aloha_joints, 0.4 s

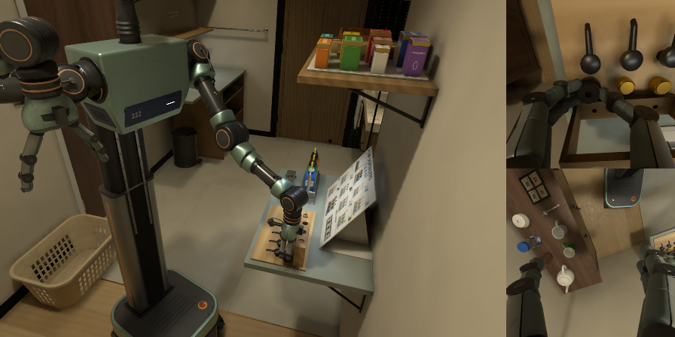R joints 27 99 126 -66 106 127, 331 -396 550, 0 0 -100, 0 100 0, 126, tips 0 -75 146, 12 74 147, -12 74 147. L joints 38 -9 34 -8 -73 -70, 578 138 37, 0 0 -100, -20 98 0, 21, tips 0 18 145, 12 -19 146, -12 -20 147. Torso joints 897. Base. Camera 940 -649 882, -48 72 -51, 82 57 3
[0.662, -0.165, 0.595, -0.133, -1.267, -1.226, 0.17, 0.000, 0.018, 0.145, 0.012, -0.019, 0.146, -0.012, -0.020, 0.147, 0.467, 1.737, 2.201, -1.159, 1.851, 2.220, 1.00, 0.000, -0.075, 0.146, 0.012, 0.074, 0.147, -0.012, 0.074, 0.147, 0.897, 0.000, 0.000, 0.000]

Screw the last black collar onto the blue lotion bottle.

[0.575, -0.181, 0.898, -0.150, -1.482, -1.255, 0.05, 0.000, 0.007, 0.141, 0.012, -0.010, 0.144, -0.012, -0.011, 0.144, 0.473, 1.727, 2.202, -1.163, 1.861, 2.225, 1.00, 0.000, -0.075, 0.146, 0.012, 0.074, 0.147, -0.012, 0.074, 0.147, 0.897, 0.000, 0.000, 0.000]
